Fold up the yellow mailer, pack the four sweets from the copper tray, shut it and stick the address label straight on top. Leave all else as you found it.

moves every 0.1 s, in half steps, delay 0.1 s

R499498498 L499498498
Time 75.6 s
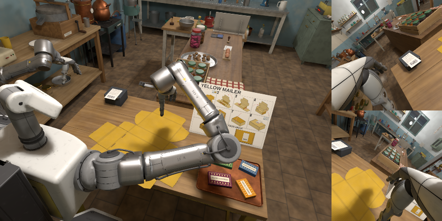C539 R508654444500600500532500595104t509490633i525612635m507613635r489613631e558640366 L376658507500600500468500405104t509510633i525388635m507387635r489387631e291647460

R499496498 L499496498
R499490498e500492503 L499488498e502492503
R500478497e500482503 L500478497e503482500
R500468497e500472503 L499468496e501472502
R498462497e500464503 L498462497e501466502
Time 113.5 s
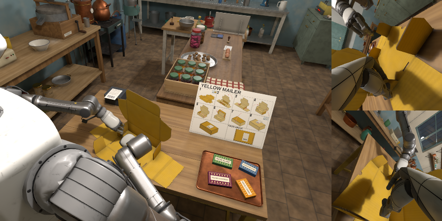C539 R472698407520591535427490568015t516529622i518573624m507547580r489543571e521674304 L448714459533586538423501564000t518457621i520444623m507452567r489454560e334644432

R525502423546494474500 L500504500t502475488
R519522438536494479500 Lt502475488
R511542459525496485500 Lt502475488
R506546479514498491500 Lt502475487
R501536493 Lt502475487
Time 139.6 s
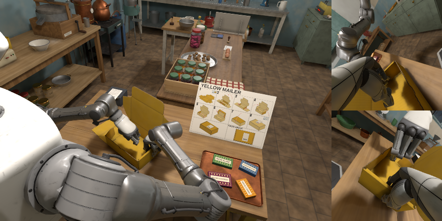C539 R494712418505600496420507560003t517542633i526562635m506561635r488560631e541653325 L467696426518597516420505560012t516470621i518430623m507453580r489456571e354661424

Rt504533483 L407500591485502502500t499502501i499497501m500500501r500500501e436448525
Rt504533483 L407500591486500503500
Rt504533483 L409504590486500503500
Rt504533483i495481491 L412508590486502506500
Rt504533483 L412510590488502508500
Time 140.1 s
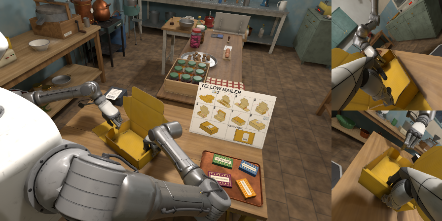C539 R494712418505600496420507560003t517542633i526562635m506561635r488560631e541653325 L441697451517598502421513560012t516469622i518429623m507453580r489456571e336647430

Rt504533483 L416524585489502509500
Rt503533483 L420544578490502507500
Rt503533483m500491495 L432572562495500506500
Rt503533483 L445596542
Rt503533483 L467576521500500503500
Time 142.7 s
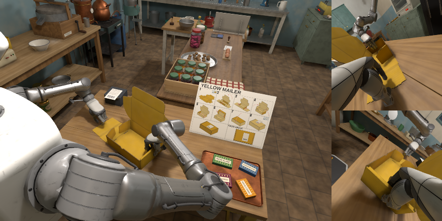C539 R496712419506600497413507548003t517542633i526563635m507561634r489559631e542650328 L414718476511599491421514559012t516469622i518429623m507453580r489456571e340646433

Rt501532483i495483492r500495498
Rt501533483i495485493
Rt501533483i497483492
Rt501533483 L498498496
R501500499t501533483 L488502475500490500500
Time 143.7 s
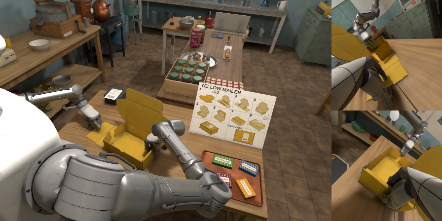C539 R496713419506600497412507547003t517542633i525561634m507561634r489560631e542649329 L409721467512599493414514550012t516469622i518429623m507453580r489456571e328648425

Rt501533484 L515496489498500487500
Rt501533484r500495498 L505490494498498473500
Rt501533484 L500482497499496463500
Rt501533483 L500476497500494459500t501496499
Rt501533483r500496499 L501472496498492460500t501495499
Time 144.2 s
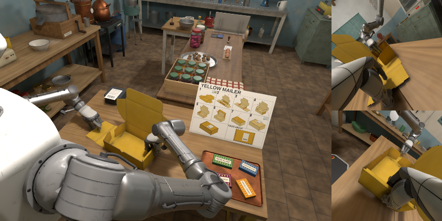C539 R496713420506600497412507547003t517541633i525561634m507561634r489559631e542649329 L411719466532594492418532547016t516473623i518429623m507453580r489456571e326651421

Rt501533483 L505468494497492462500t501494499
Rt501533483 L511462491497492465500t501492499e493518475
Rt501533483i497483493m499491496 L517456488497494468500e495516479
Rt501533483r500496498 L526452483495496473500t502490498e501514484
Rt501533483 L532454480492498479500t502491498
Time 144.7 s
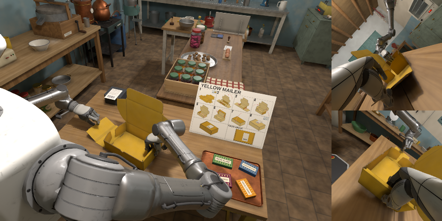C539 R496713419506600497412507547003t517541633i525561634m507560634r489559631e542649329 L414708465561579494429557541015t516472623i518429623m507453580r489456571e322656413

Rt501533483 L537460477492500485500t501492499
Rt501533483 L539468476494502492500
Rt501533483 L534478477497500494500t500498500
Rt501533483 L533490479498500496500
Rt501533483 L530504482t500500501
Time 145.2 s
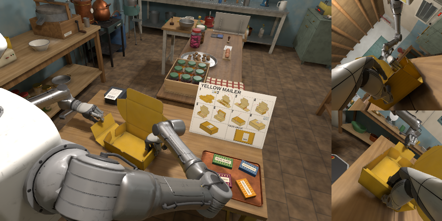C539 R496713419506600497412507547003t517541633i526561634m507561634r489559631e542649329 L423700459568573491435566537008t517465621i518429623m507453580r489456571e323659410

Rt501533483 L528512482502500504500t500501501
Rt501533483 L518512487t500502501
Rt501533483
Rt501533483i496483492 L503500497t500501500
Rt501533483 Lt500501500
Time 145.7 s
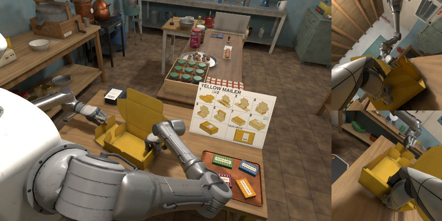C539 R496713419506600497412507547003t517541633i525561634m507561634r489559631e542649329 L428702456567574491434565538011t517468622i518429623m507453580r489456571e325660410

Rt501533483 L501500499501500501500t500499500
Rt501533483 L500506500511500518500t500500501i500504500e489478517
Rt501533483i499482492 L500514500521500536500t500500501
Rt501533483 L499514501527500544500t500501500i501504500
Rt501533483i498483492r500497499 L496510502527500547500t500499499i500505500
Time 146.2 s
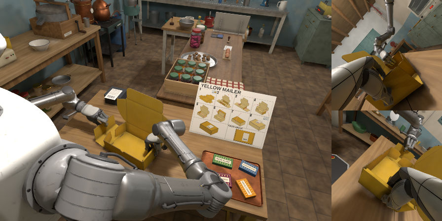C539 R496713419506600497412507547003t517541633i525561634m507560634r488559631e542649329 L427704457553585499424548544011t516470623i518432623m507453580r489456571e322656413

Rt501533484 L494506503523500540500
Rt501533484 L494502503518500528500t500499500i500505500
Rt501534483 L494500503511500515500i501505500
Rt501534483 L494500503i501505500
Rt501533483 L497500503501500501500i500505500
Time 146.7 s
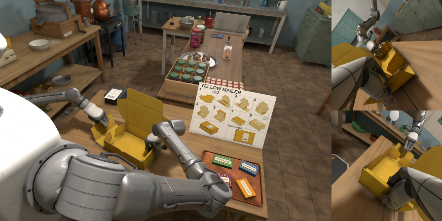C539 R496713419506600497412507547003t517541633i525561634m507560634r488559631e542649329 L425706459528595513415518549008t516470622i519439624m507453580r489456571e319647420

Rt501533483 Li500505500
Rt501533483 L501496499t500495499i500503498r500500499
Rt501533483 L503492497t501488496i502509494m500500497r500500497
Rt501533483 L504486496501500501500t502480493i504515489
Rt501533483 L507482493502500504500t502480492i504516489m500500496r500500497
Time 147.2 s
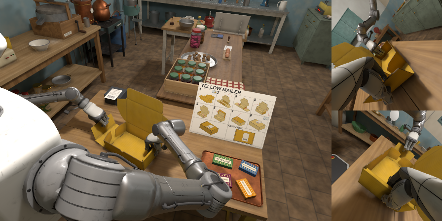C539 R496713420506600497412507547003t517541633i525561634m507560634r488559631e542649329 L424706459528595514415517549000t517464621i521448620m507453578r489456569e319646420

Rt501533483 L512476492505500507500t501483494i503512492m500500497r500500497
Rt501534483 L518472489505500510500t501481493i503514491m500500497r500500497
Rt501534483 L526470483506500514500t501481493m500500497r500499497
Rt501533483 L536468476511500518500t502480493m500500497r500499497
Rt501534483 L546466471514500521500t502480492m500500497r500499497
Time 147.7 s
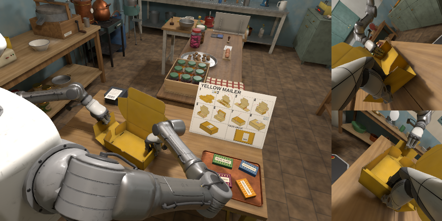C539 R497713419506600497412507547003t517541633i525561634m507560634r488559631e542649329 L428699457518597519414506550000t517464621i521450620m507452574r489456565e321644423

Rt501534483i497484493 L551470468514500521500t502479491m500500497r500499497
Rt501534483m499492496 L554476468512500519500t502479492i503514490m500500497
Rt501535482 L557480465512502519500t502479492i503515489m500500497r500499498
Rt502535482m499493497 L561486464511502518500t502478492i504516487m500500497
Rt502536482m500494498 L562490462509500517500t502477492i504518485r500499499
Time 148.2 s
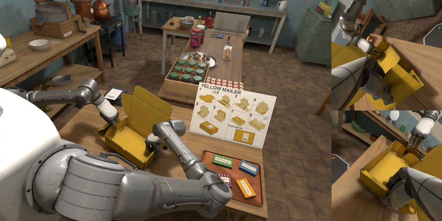C539 R497713419506600497412507547004t517538634i523559633m506558633r488557630e542649329 L440693450498595532415481549002t517467621i520447624m507452569r489454561e335646431

Rt505538482i499486494m500495498r500498499 L550496467505500510500t503475492i504515486
Rt504536483i499484493m500494497r500497499 L522498485502500504500t502477492i504514488
Rt504534483i498482491m499491495 Lt502477491i503516489
Rt504534484r500495498 Lt502477491
Rt504534484 Lt502477491
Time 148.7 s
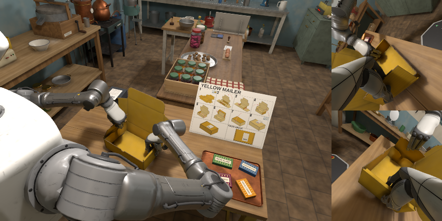C539 R497713420506600497412507547003t517540633i527559634m506559633r488558631e542649329 L447692446491593535416474548000t517463622i521449621m507452567r489453560e347648434

Rt504534483m500492496 L499498499499500499500t501484494i502512492
R498508496t504535483 L486496506495500493500t500496498i500504497
R498510496t504535483r501496498 L467490518491502486500t500501500i500500499
Rt504534483i494482491 L439466534482502472500i500499500
Rt505535483 L418452544476500459500t500501499
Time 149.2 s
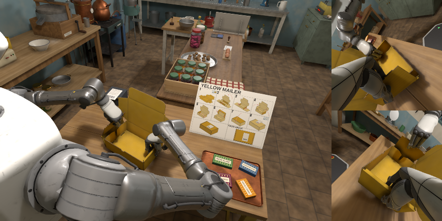C539 R497713420506600497412506547003t517539633i526559634m506559633r489557630e542649329 L442690449498595530415483550000t517465622i520448622m507452567r489453560e341646433

Rt505535483 L403470549474500454500t500501499
Rt504534484i503483493 L396500554476500459500t500504499i500498500e400470452
Rt504534484 L393524554480500465500t499507500i499490501m500500502r500502504e429490451
Rt504534484i503483492 L392540550485500475500t499510501i498483502m500501507r500501505e453506454
Rt504534484 L391548547486500479500t498511501i497482501m500501505r500501506e474518460
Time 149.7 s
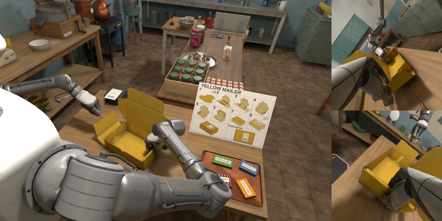C539 R497713420506600497412507547003t517540633i519559634m506559633r489558630e542649329 L419687461532594511416522549005t517469621i520444622m507452568r489454561e312636422

R498510496t504533484i501482491 L403546541488500481500t498511502i498485500m500500507r500501506e489524471
Rt503533484m500491495 L443526524492500488500t498511506i498488500m500500506r500501505
Rt503533484 Lt498510507i499490501m500500506r500501504
Rt503533484 L500500497t498508505
Rt503533484 Lt500501501
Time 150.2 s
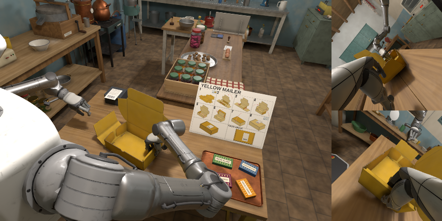C539 R497713420506600497412507547003t517540633i522560634m507559633r489558630e542649329 L400696469545589504420539546036t513487629i517418624m507453579r489456571e308640415

Rt503533484 Lt500500499
Rt503533484 Lt501497497
Rt503533484 L501498499t500499499i500498502m500500501
Rt503533484 Lt499504503i501491508m499499514r500501506
Rt503533484 Lt497514507i503481511m498488536r499497530
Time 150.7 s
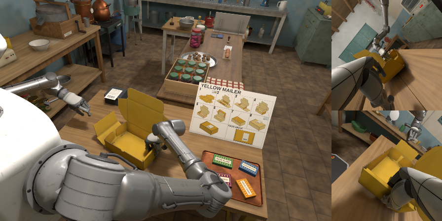C539 R497713420506600497412507547003t517540633i523559634m507559633r489558630e542649329 L400696469545589504420538546037t513487628i517415626m507453581r489456571e308640415

Rt503533484 Lt497518505i504480508m499456549r499467555
Rt503533484 Lt497515502i506486503m500444537r500436549
Rt503533484 Li506494500m501455515r501438525
Rt503533484 Lt499505499i504496499m501475502r501470504
Rt503533484 Lm501488500r500487499
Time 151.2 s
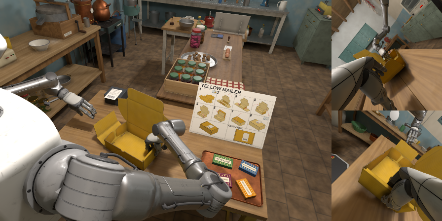C539 R497713420506600497412507547003t517540633i523560634m507559633r489558630e542649329 L400696469545589504420538546098t509508634i524391636m506396635r489394633e308640415

Rt503533484 Lt500499500m501500500r500497499
Rt503533484 L514524505495502493500t501495501i500501500m500508500r500501499
Rt503533484 L536560511489506482500t501492501i500505500m500511500r500508499
Rt503533485 L554566501485506475500t502491500i500507499m500511500r500510500
Rt503533485 L563546476482504472500t502490500i500504499m500510500r500510500
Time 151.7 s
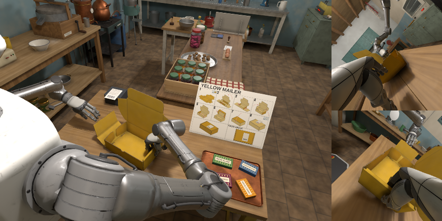C539 R497713420506600497412507547003t517540633i523559634m507559633r489558630e542649329 L406704470553585498425548546089t510503634i524397637m507399635r489395631e315647416

Rt503533485 L564518461483502471500t501491500i500503498m500510500r500510500
Rt503533485 L562498456483500471500t501491500i500504499m500511500r500510500e540540486
Rt503533485 L565484462484500479500t502490500i500507500m500511500r500510500
Rt503533485 L572476472487504488500t502491500i500509500m500511500r500510500
Rt503533485m499491495 L576476477487510496500t502491500i500510500m500510500r500511500
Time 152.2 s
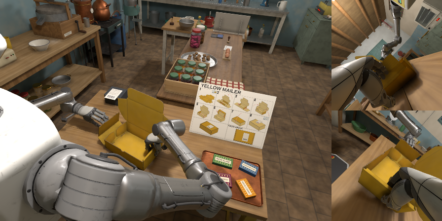C539 R497713420506600497412507547003t517540633i523559634m507559633r489558630e542649329 L424705460571568484440571538060t512487634i524406636m506416635r489412631e329660413

Rt503533485 L577482479485516505500t502491500i500510500m500510500r500511500
Rt503533485 L571492476485518511500t502491500i500510500m500507500r500511500
Rt503533485 L558502475491516513500t502490500i500510500m500505500r500505500e550490535
Rt503533485 L543506477498512520500t502490500i500511500m500505500r500505500
Rt503532485m499490495 L529508483505508527500t501497500i500506500m500501500r500504500
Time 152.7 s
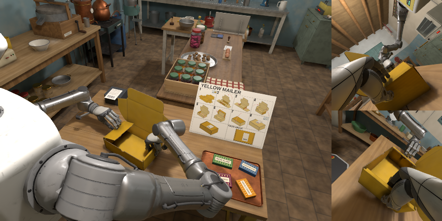C539 R497713420506600497412507547003t517540633i523559634m507559633r489558630e542649329 L442703454563570466441571538031t515473634i524423636m507428635r489427631e343660421

Rt503532485 L518504489509504525500t501497500i500506500
Rt503532485 L508498494512500519500t500497499i500503499m500502499r500504500
Rt503532485 L500494497512498517500t500494498i500504498m500504499r500504500
Rt503532485 L499492499512500514500t500493498i500503499
Rt503532485 L500492497510500512500t500495499
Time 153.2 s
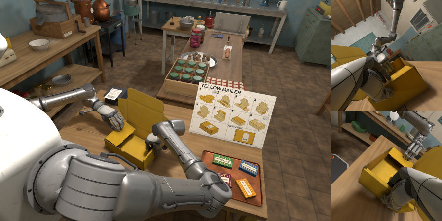C539 R497713420506600497412507547003t517540633i523559634m506559633r489558630e542649329 L445704452546584472429554545022t516468633i525430634m507429635r489433631e342655425

Rt503532485 L500492497510498512500t500496499
Rt503532485 L501492496512498514500t500496499m500504499
Rt503532485 L501492496512500514500t500496499r500501500
Rt503532485 L503494497510500512500t500496500i500501500
Rt503532485 L503494497510500512500
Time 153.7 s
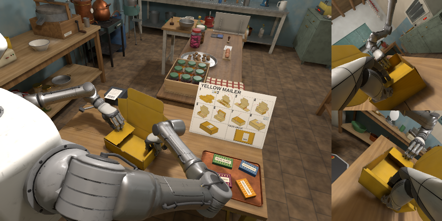C539 R497713420506600497412507547003t517540633i523559634m506559633r489558630e542649329 L444702452535592481423540549020t516467633i525432635m507430635r489435631e339651428

Rt503532485 L503494497512498514500t500496499e499478518
Rt503532485 L503494497511498515500t500495499i500502500m500504500r500501500
Rt503532485 L505498494514500521500t500494498i500503499
Rt503532486 L511502491517500529500t500493498i500504499r500501500
Rt503532486 L512508490520500532500t500491498i499504499m500504499r500501500
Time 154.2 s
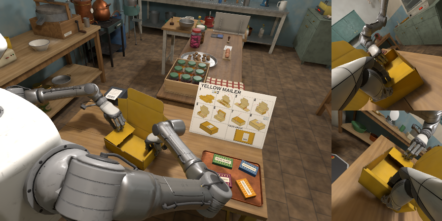C539 R497713420506600497412507547003t517540633i523559634m506559633r489558630e542649329 L445702452520598493417520552017t516465634i525433634m507432635r489436631e338645432

Rt503532486i499481491 L507514493521500530500t500492498
Rt503532485 L504522496518500525500t500496499i500500501m500503499
Rt503532486 L504534496516500521500t500497499
Rt503532485 L503546497508500518500t500499500i500498500
Rt503532485i501480490 L501556499498500514500t500499500m500500501
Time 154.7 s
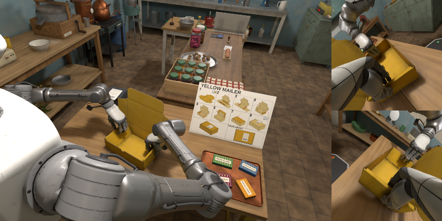C539 R497713420506600497412507547003t517540633i520559633m506559633r489558630e542649329 L446706451495599509416491553016t516466634i525434635m507434635r489437631e346643437

Rt503532485 L500546500495500509500t500499500i500499500m500499501
Rt502531485 Lt500498500
Rt502531486i500481491 Lr500501500
Rt502531486
Rt502529487i501480490 Lt501497499i501500500
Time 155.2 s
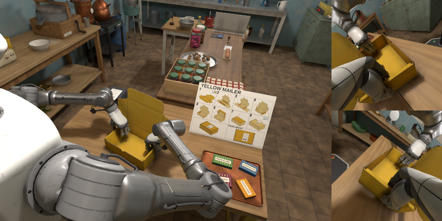C539 R497713420506600497412507547003t517540633i519559633m506559633r489558630e542649329 L447712451491599507416488553021t515469635i525431635m507432636r489434632e350645437

Rt501515495i503490496m500495498r500498499 L492506503496498499500t502487497i500505499m499504499
Rt500500499i501500500m501500500r500501500 L487500505494498495500t503482494i499508497m499505498r500502499
R498506496t500499500i499501500m500501500 L487498505493500490500t503482495i498509498m500506498r500503499
R498502496i499501500r500501500 L490498505491500489500t502483495i498511497m500508497r500505498
R498484496t500499500m500501500r500501500 L492498503491498489500t502483495i499512497m500509497
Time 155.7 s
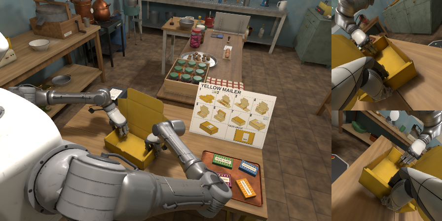C539 R496713420506600497412507547007t516538633i520561634m506561634r489559630e542649329 L446712452496600503416495554018t516465634i524431635m507431636r489433632e348645436

R501460496i500501500m500501500r500502500 L493498502492498488500t503482494i499513496
R503430497499510499500t499495500i500505500m500506500r500506500 L494496500492500488500t503480493
R503406497497522500500t499491500i501512500m500511500r500513500 L496498502493500490500t503479493m499509497
R476410502497528503500t498489500i503517500m500515500r500518499 L496498502494498492500t503477492i498513495r500504499
R434430510497528503500t498488501i504519500m500517500 Lt504475491m499509497r500503499
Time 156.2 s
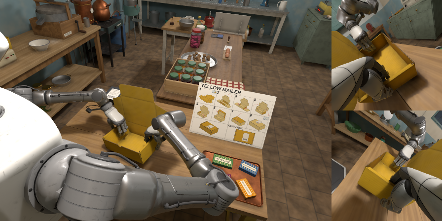C539 R496697420505600495417507556025t515531633i521572634m506572634r489572631e546645329 L445712452507600496416508553019t516467634i525433635m507432635r489434631e345646435

R401458512496534502500t498490501i503512501m500511501r500511500 Lt504474490i499513495
R386484512496544502500i502502501m500503501r500504501 Lt504475490i499515495m500508496r500503499
R380498509494550503500i501496501r500501501 L500500497501500501500t504474490m500509496
R380502506494554503500m500498500 L501500496503500506500t504473489i498516494r500504499
R382504510496552502500 L501500496505500507500t504472489i498517494m500510496
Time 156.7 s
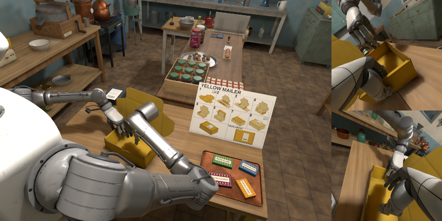C539 R467690423500599489445509583048t513519634i525584636m506583635r489584631e534654337 L445712452507600496415508553016t516465634i525433635m506433635r489434631e344646434

R383508515497546503500i500499500m500499500 L501502496505500507500t504471488i498517493
R396516521499534501500 L501502499505502507500t504470487i497518493
R416524529500516500500 L500502497505502507500t505469486r500504499
R445528528500504500500 L501504499505500507500t505468486i498518493m499511496
R471528517 L501504499505500507500t505467485i499519492m499511495
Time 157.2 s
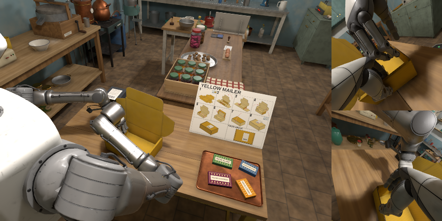C539 R440694429494599487473511596047t513519634i525582636m506582635r489582631e508666348 L445712452501600500416501554016t516465634i524433635m507433635r489435631e346645435

R489528506r499501500 L501506496505500507500t505466484
R497524500 L500510497505500507500t505464483i498520492m500511495
R501522499 L500512497505500507500t506462482
R501522499 L499516499505500507500t506462482
R501520499 Lt506462482
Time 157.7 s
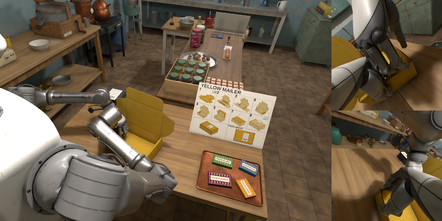C539 R437699431494599488473510596046t513519634i525582636m506579633r488583631e504667348 L445712452496600503415495553016t516466634i526435634m506434634r489436631e348645436

R501518496m500505503 Lt505462482i497518493r500504499
R501516496 Lt505462482
Rm501507505 Lt505462482
Rm501509505r501500500 L497516500t505462482
Ri500500499m501510505 Lt505462482
Rm501511505 Lt505462482
R501506496m500512506 L497512500499500501500t505462482
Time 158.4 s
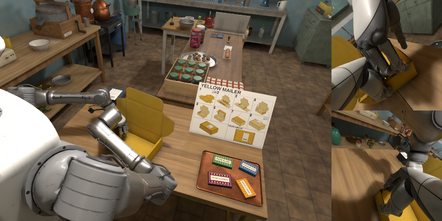C539 R437700431494599490473508596044t513519634i525582635m507578633r489583631e504668347 L446712452496600504415494553016t516467634i526435634m506434634r489437630e348645436

R501488496m500513506r499500500 L496506499497500497500t505462482
R500484497i500500501m500513505 L494502500495502493500t505462482
R499488499m500510502 L496500499493502490500t505462483
R499494499m500507500 L496500499491500489500t504463483m499511496r500505498
L497498497492500488500t504463483
